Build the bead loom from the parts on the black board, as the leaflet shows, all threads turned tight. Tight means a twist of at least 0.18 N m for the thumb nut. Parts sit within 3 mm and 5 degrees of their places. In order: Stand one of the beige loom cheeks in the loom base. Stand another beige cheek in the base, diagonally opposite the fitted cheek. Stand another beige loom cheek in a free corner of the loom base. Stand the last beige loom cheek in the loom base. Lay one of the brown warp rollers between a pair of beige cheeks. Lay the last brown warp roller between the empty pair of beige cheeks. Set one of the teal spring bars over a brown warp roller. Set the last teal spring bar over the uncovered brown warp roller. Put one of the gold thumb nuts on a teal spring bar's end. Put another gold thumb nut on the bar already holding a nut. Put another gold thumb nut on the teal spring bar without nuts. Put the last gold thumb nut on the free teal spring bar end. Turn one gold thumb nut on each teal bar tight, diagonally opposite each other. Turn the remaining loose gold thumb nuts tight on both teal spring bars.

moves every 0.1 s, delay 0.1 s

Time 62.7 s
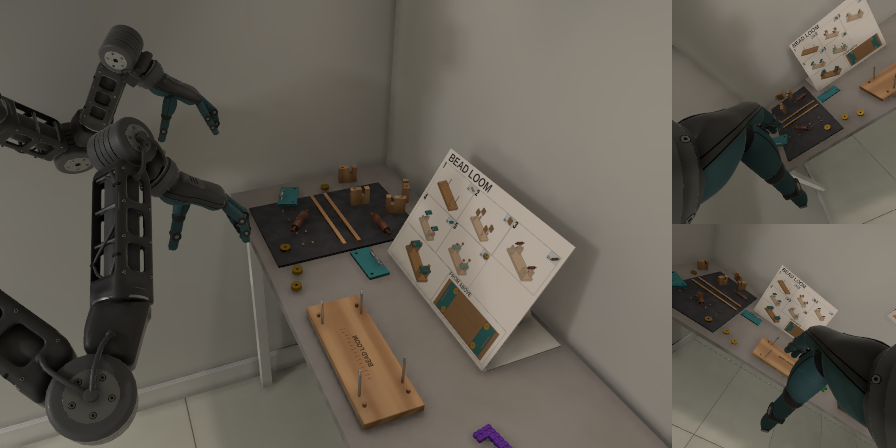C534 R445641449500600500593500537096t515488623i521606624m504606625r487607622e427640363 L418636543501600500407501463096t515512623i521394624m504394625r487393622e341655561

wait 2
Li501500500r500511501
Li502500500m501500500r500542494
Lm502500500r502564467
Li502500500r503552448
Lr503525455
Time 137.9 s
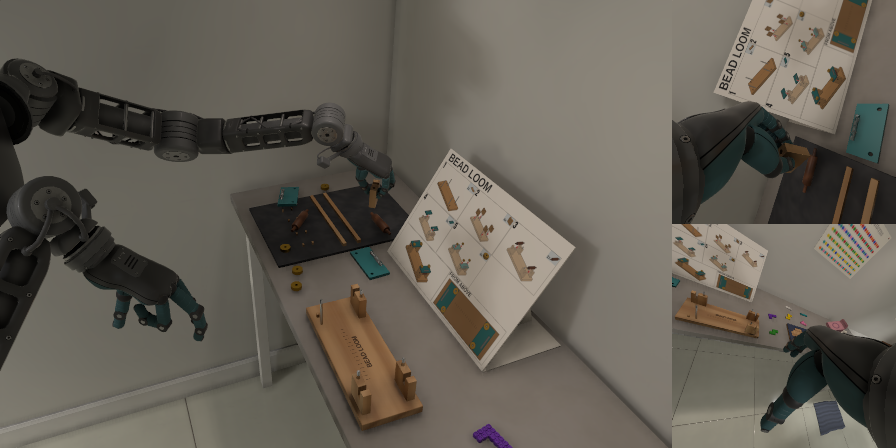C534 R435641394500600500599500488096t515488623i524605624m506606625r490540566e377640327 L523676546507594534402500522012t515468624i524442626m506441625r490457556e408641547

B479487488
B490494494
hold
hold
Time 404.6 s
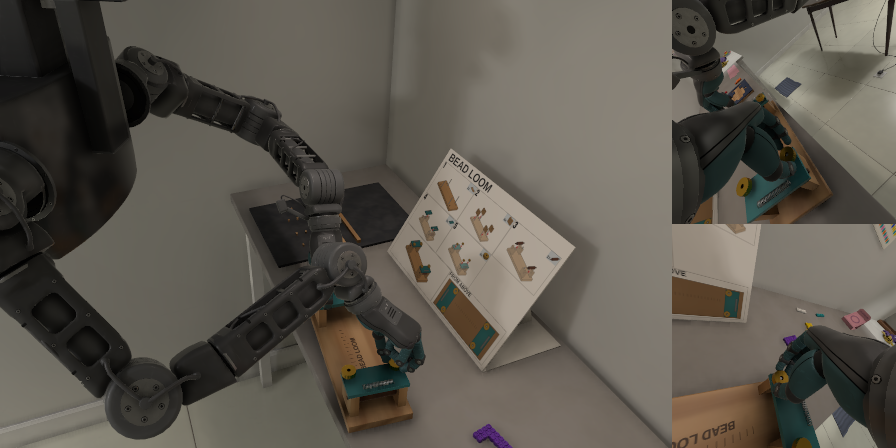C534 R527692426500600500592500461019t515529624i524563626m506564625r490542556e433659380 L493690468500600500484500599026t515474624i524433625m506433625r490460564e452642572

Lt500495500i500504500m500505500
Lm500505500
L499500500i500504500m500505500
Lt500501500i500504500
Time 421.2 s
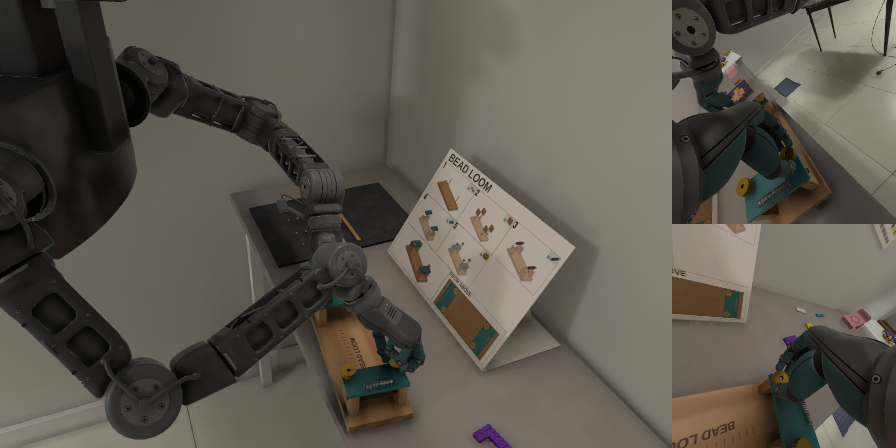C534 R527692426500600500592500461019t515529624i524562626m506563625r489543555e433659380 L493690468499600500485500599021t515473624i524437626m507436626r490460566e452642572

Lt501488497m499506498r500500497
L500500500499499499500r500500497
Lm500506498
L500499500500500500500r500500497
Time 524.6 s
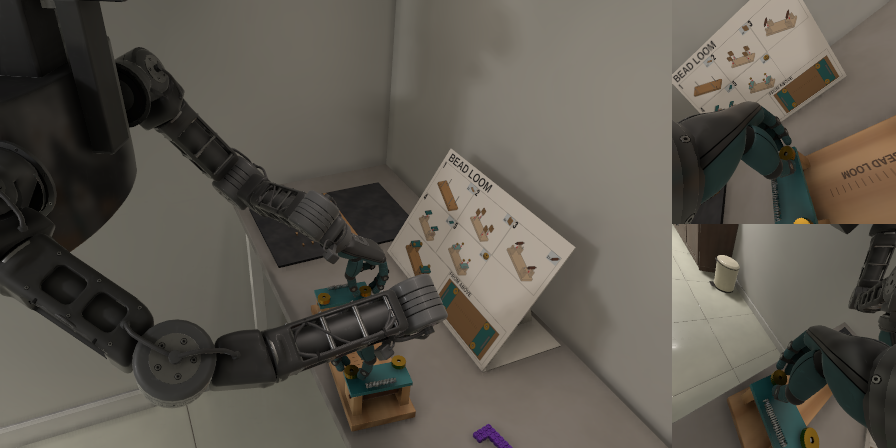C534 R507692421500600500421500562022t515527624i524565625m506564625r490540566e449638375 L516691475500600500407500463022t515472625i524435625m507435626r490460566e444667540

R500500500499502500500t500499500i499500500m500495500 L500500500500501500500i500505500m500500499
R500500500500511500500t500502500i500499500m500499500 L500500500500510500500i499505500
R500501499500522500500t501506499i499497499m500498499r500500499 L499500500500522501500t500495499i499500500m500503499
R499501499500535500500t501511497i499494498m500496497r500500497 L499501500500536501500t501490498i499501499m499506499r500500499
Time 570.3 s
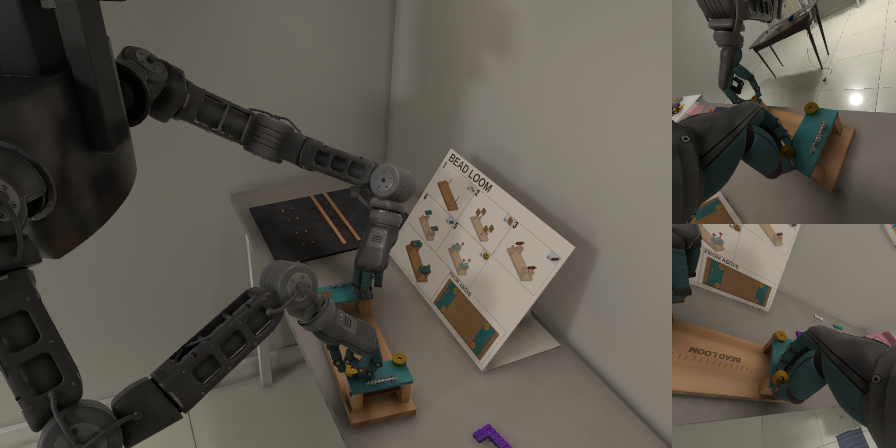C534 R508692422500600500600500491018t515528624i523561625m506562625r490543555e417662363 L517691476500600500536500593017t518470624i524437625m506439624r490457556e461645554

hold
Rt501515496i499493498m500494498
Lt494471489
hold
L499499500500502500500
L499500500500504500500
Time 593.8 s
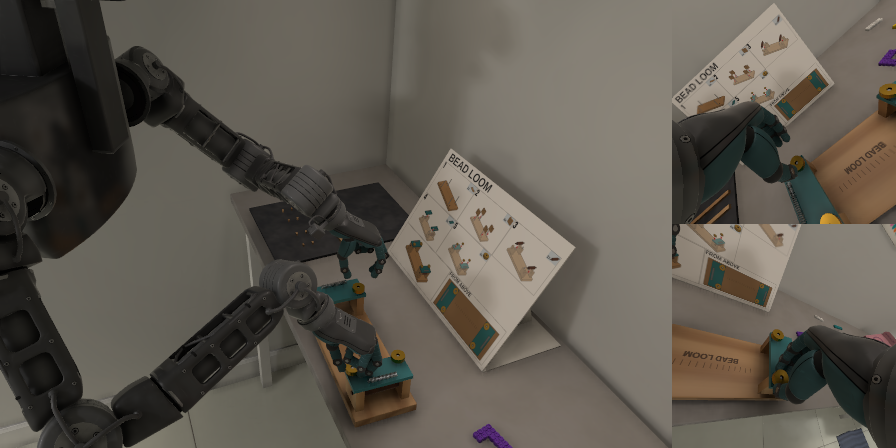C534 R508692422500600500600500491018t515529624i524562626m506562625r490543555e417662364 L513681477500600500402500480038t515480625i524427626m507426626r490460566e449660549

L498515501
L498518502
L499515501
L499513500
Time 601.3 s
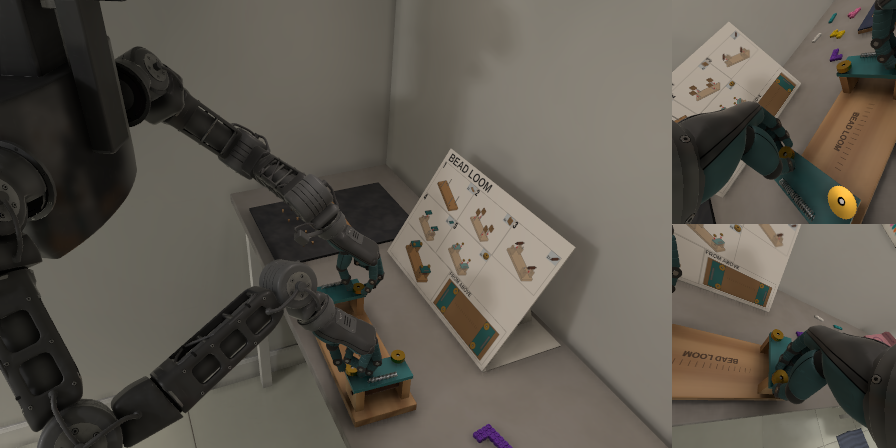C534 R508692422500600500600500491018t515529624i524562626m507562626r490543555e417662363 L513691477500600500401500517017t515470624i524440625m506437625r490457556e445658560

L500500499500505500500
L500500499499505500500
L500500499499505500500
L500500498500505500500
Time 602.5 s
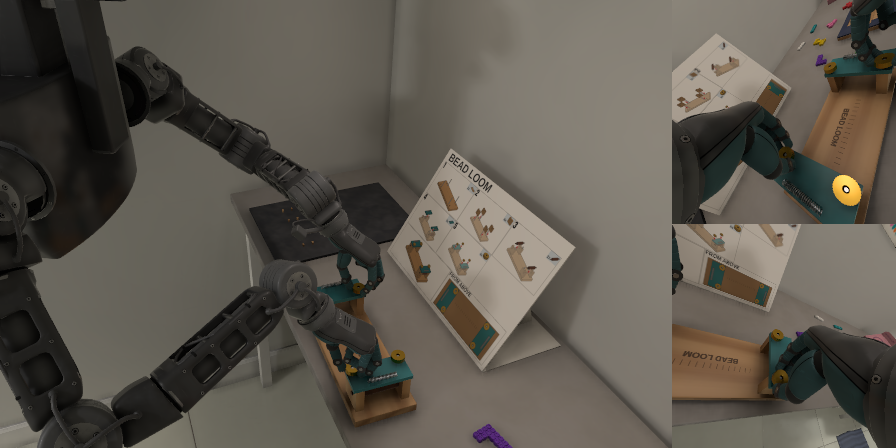C534 R508692422500600500600500491018t515528624i524562626m507562626r490543555e417662363 L513691477500600500405500531017t515470624i524440625m506437625r490457556e445656563

hold
hold
L500500499500502501500
Rt502514496m500494497 L500500499500504501500
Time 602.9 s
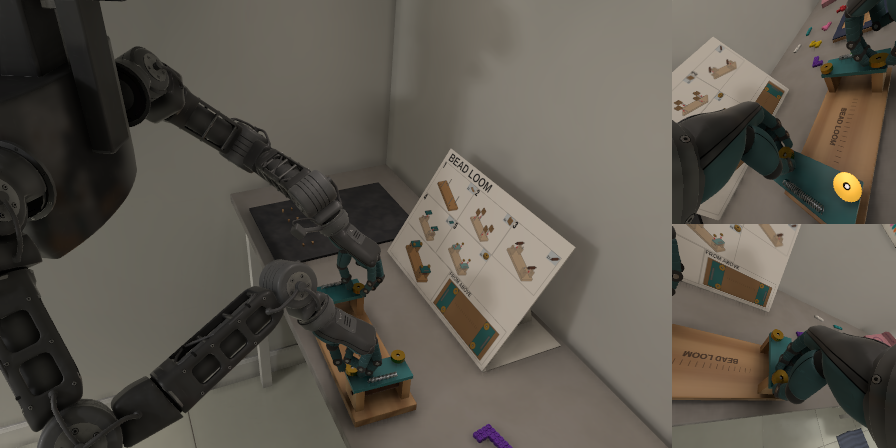C534 R508692422500600500600500491018t515528624i524562626m507562626r490543555e417662363 L513691477500600500406500534017t515470624i524440625m506437625r490457556e445656564

L500500499500505500500
L501500501500504500500t496472489i498509497
L501500501500504500500
L501500501500504500500
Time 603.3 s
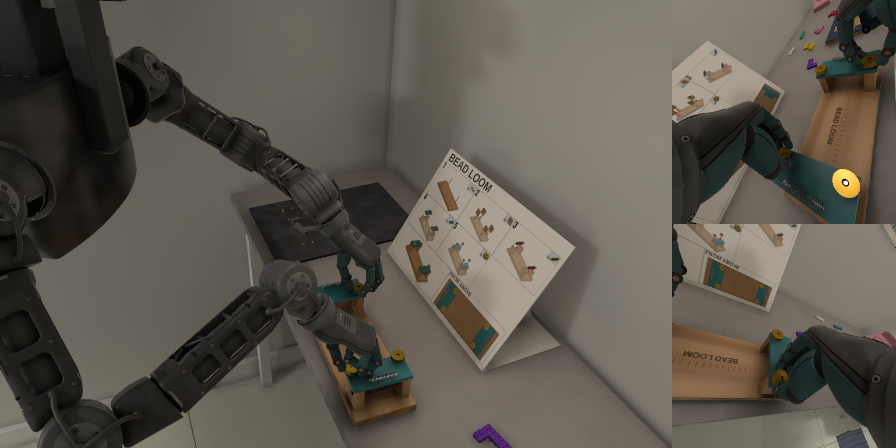C534 R508692422500600500600500491018t515528624i524562626m507562626r490543555e417662364 L512691476500600500408500540016t514470624i524442624m506436626r490457556e445655565

L501500501500504500500
L501500501500504500500
hold
hold
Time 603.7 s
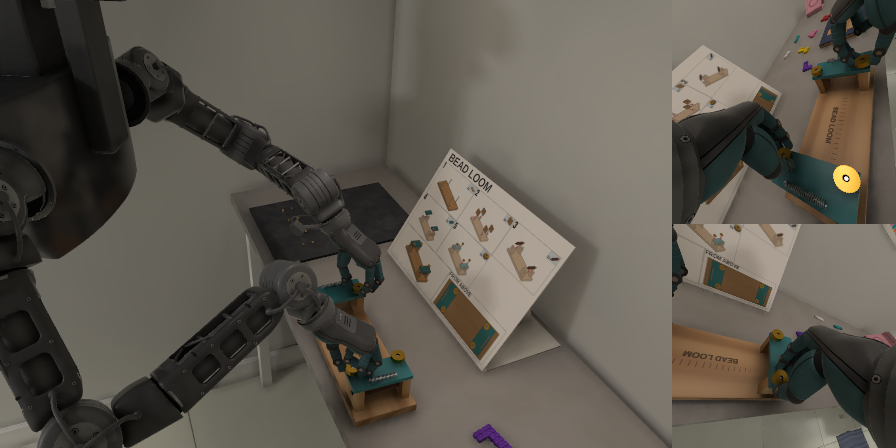C534 R508692422500600500600500491018t515528624i524562626m507562626r490543555e417662364 L512691476500600500410500544015t514470624i523442624m506436626r490457556e445654566

L502500501500496500500t496475490i499507497m500513494
L502500501500492500500t495480493i499504499m500511496
L502500501500491500500t495483494i499502499m500509496
L501500501501491500500t496486496i499501500m499508497
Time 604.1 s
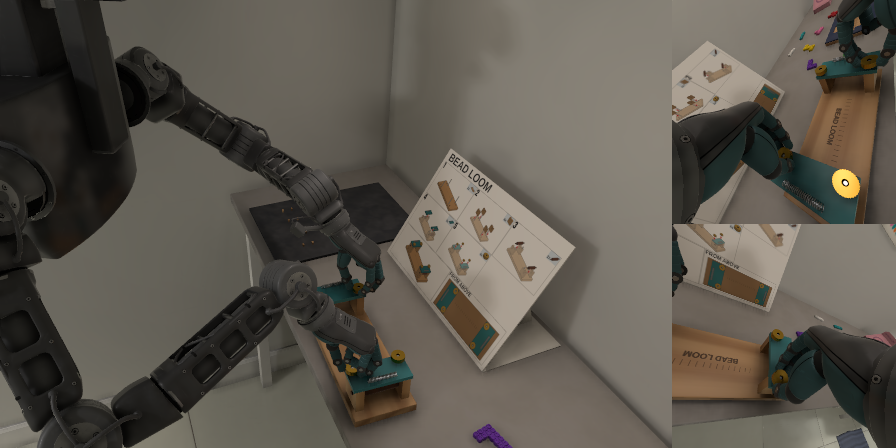C534 R508692422500600500600500491018t515528624i524562626m507562626r490543555e417662364 L512691476500600499407500537016t513470624i524442624m507436626r490457556e445655565

Lt497487496i500501499
Lt499489497i500501500m500508497
R500500500 Lt500490497i499500500
Li499500500m500507497
Rt501511498i499493498m499496499 Lt499493498m499505498
Rt500504499i500498499m500499499 Lt499497500i501500500m500502500
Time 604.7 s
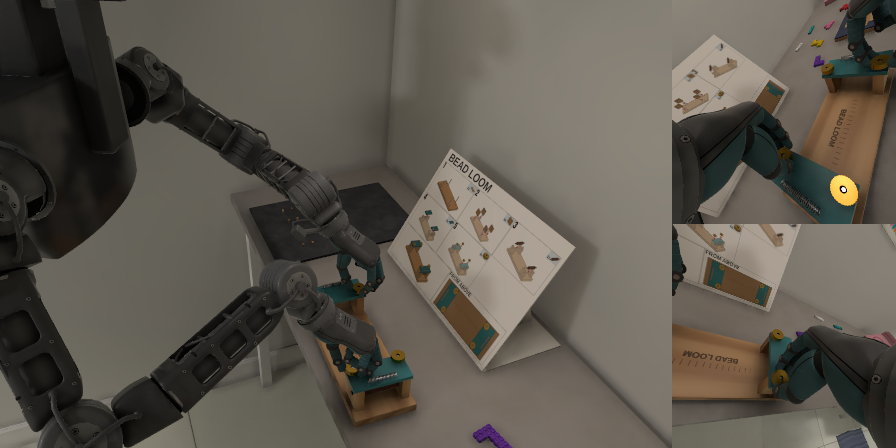C534 R508692422500600500600500491019t515528624i524562626m506562626r490543555e417662364 L512691476500600500405500532018t513471624i523441625m507435626r490457556e445656563

Rt500499500i500501500m500501500 Lt500501500i501499500m500499500
Rt500497500i499503500m501503500 Lt500503500i500497500m500497500
Rt500495500i499505500m500505500 Lt499505500i500495500m500495500
Rt500489500i500513500m500513500r500498505 Lt500511499i501486500m500490499r500502504
Rt500493500i500511500m500510500r500499506 Lt501508500i500488501m500493500r500503506
Rt500497500i500506500r500499507 L500500500t502505500r500503507
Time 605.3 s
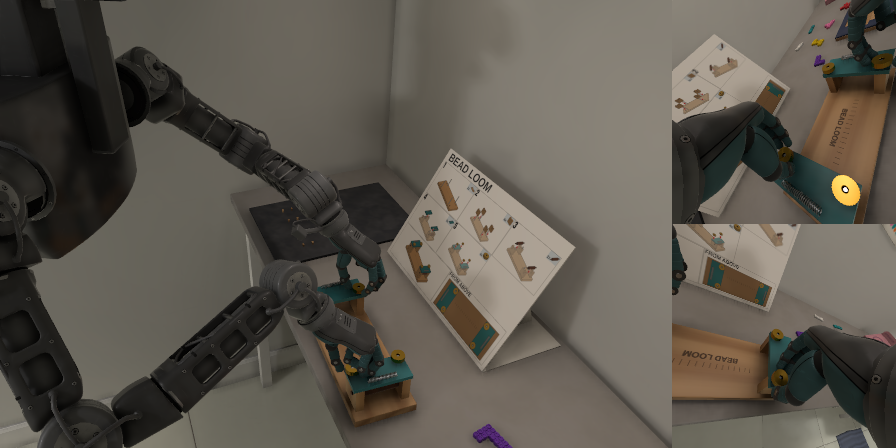C534 R508692422500600500600500491036t515520624i524572626m507571626r490542558e417662364 L513691476500600500405500531035t513479624i524431625m507427626r490459558e445656563

Rm500501500r500499506 Lt502500500r500501506
Lt501499500
Rr500499503 Lm500501499r500499503
Rm499500500
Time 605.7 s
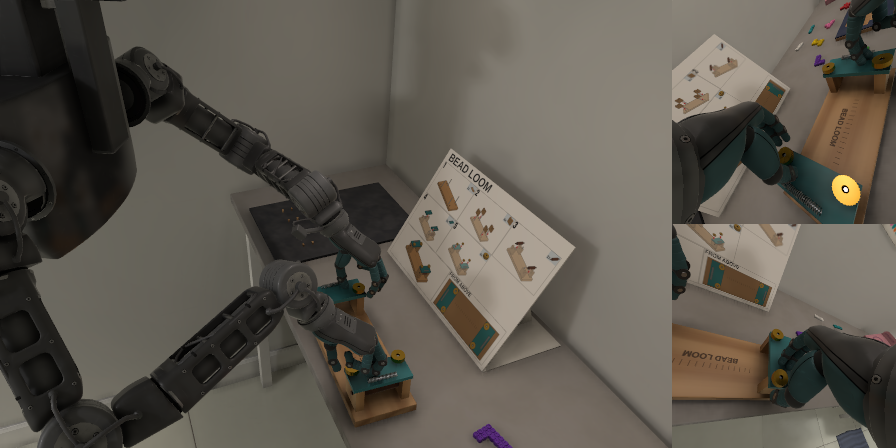C534 R508692422500600500600500491040t515519624i524575626m507574626r490540564e417662364 L513691476500600500405500531040t515481624i524426626m507425626r490460564e445656563

hold
R500499500 L500499500
R500497500 L500497500
R500487500 L500489500
R500475500 L500478502500501500500
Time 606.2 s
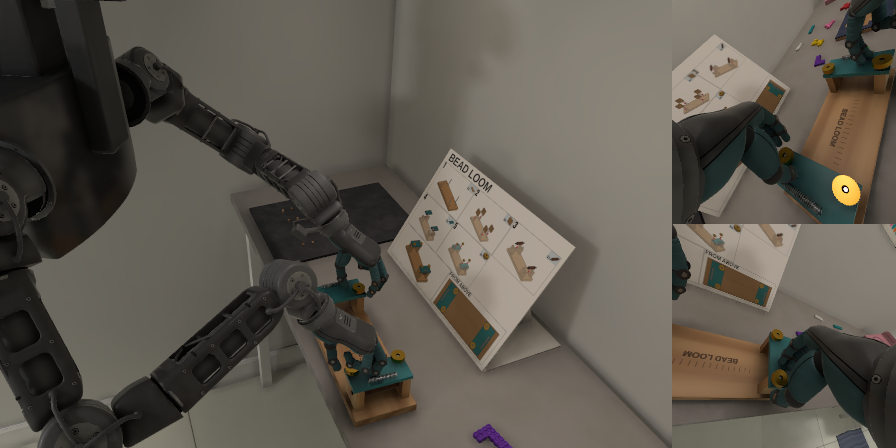C534 R508692422500600500600500491040t515519624i524575626m506574626r490540566e418662364 L513690476500600500405500531040t515481624i524426626m507426625r490460566e445656563

R501462500 L498466505500506500500
R500453498 L497459510500511500500e508481517
R495453489500499500500 L496456512500514500500e508477520
R490459477500498500500 L496459512500514500500
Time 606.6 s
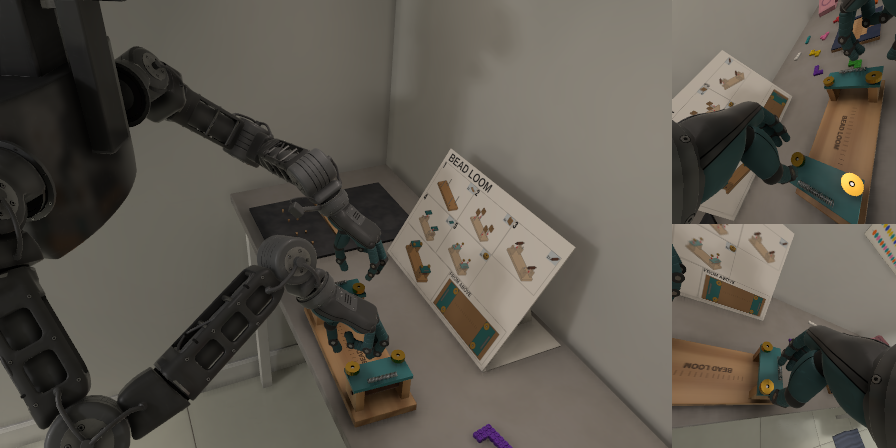C534 R508675422500600500600500491040t515519624i524575626m506574626r490540566e423658362 L511676479500600500409500541040t515481624i524426626m507426625r490460566e448649569

R484475464500497501500 L495468508500511501500
R480489455500496501500 L496479506500508501500
R478499451500495500500 L499489503
R479501451500495500500
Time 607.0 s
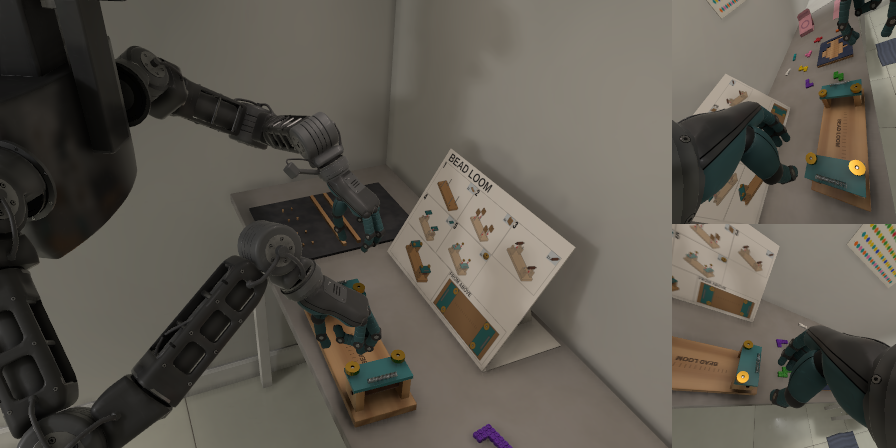C534 R501666406500600500600500496040t515519624i524575626m506574626r490540566e412653349 L510663483500600500416500554040t515481624i524426626m507426625r490460566e449644572

R479501453500496500500e458477464 L500500500
R481500456500496500500
R485500465
R490500476500498501500
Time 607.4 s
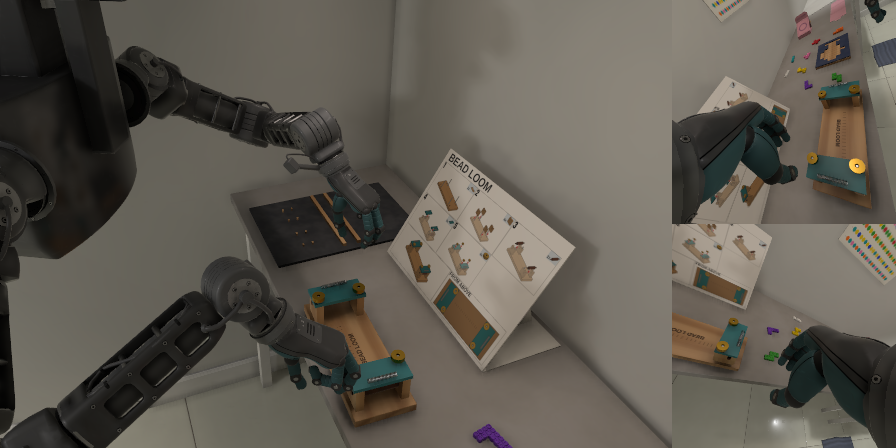C534 R494666389500600500600500502040t515519624i524575626m506574626r490540566e399645338 L510663483500600500416500554040t515481624i524426626m507426625r490460566e449644572

R495500488
hold
hold
hold
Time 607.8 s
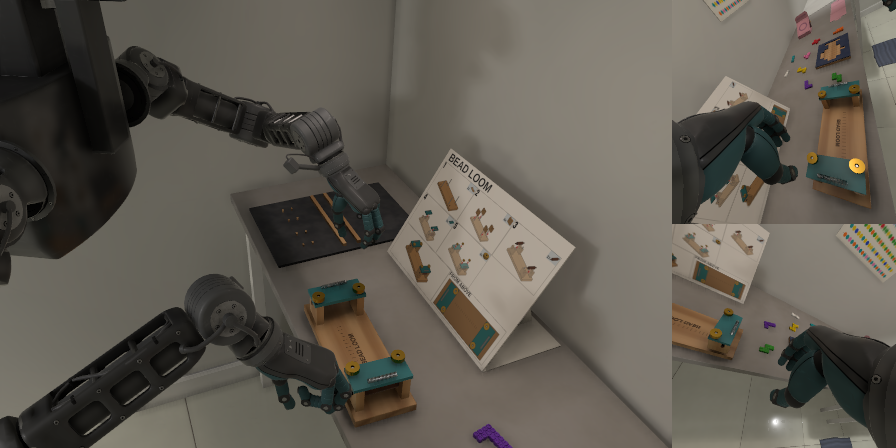C534 R491666382500600500600500504040t515519624i524575626m506574626r490540566e393641334 L510663483500600500416500554040t515481624i524426626m507426625r490460566e449644572

hold
hold
hold
hold
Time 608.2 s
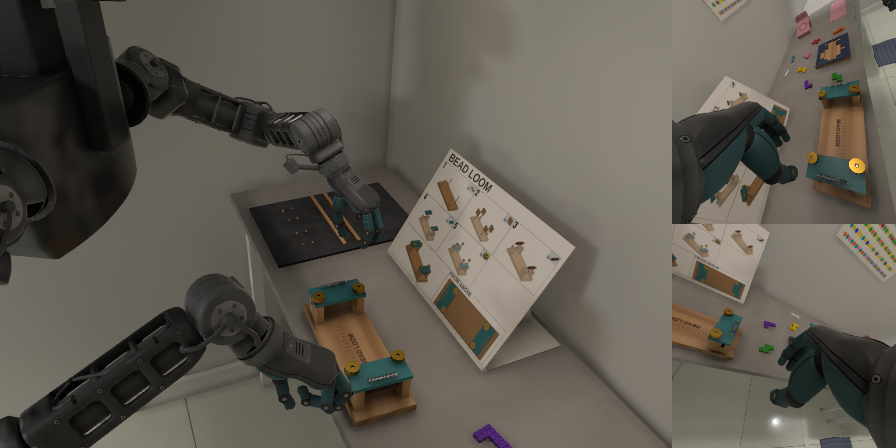C534 R491666382500600500600500503040t515519624i524575626m506574626r490540566e393641334 L510663483500600500416500554040t515481624i524426626m507426625r490460566e450644572

hold
hold
hold
hold
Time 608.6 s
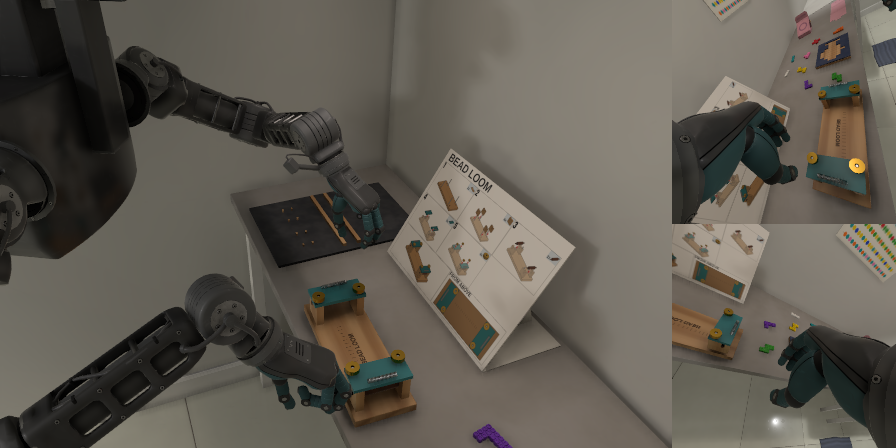C534 R491666382499600500600501503040t515519624i524575626m506574626r490540566e393641334 L510663483500600500416500554040t515481624i524426626m507426625r490460566e450644572

done
